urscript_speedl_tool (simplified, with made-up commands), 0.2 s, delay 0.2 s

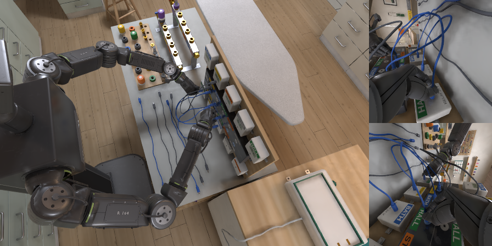R 139 875 407, 70 67 24, -32 0 95, 0, tips 16 32 105, 14 46 105, 6 37 56, -8 34 50, -18 34 45. L 73 984 619, 70 67 24, -32 0 95, 0, tips 18 -35 104, 18 -43 106, 6 -38 52, -8 -35 48, -18 -35 43. Base. Camera 1046, 0 92 40, 100 0 0

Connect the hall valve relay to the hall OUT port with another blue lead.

right: speedl(in_tool([0.006, -0.002, 0.001, 0.00, 0.00, 0.00]), a=5)
right: rq_move(254)
right: set_thumb([0.000, 0.000, 0.000])
right: set_index([0.000, 0.000, 0.000])
right: set_middle([0.000, 0.000, 0.000])
right: set_ring([0.000, 0.000, 0.000])
right: set_little([0.000, 0.000, 0.000])
left: speedl(in_tool([0.000, 0.000, 0.000, 0.00, 0.00, 0.00]), a=5)
left: rq_move(255)
left: set_thumb([0.000, 0.000, 0.000])
left: set_index([0.000, 0.000, 0.000])
left: set_middle([0.000, 0.000, 0.000])
left: set_ring([0.000, 0.000, 0.000])
left: set_little([0.000, 0.000, 0.000])
set_base([-0.002, 0.000, 0.00])
